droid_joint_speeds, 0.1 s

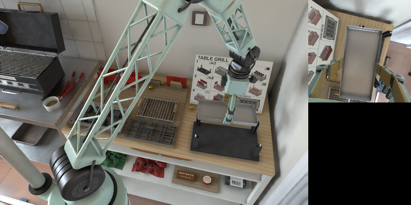R joints 32 36 108 1 37 44, 642 -380 183, -2 2 -100, -97 -24 2, 128. Torso joints 153. Base. Camera -176 -402 1054, 61 32 -72, 41 -91 -5

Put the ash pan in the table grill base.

[0.03, 0.03, -0.01, 0.00, -0.02, -0.03, 0.33, 0.000, 0.000, 0.000, 0.00]
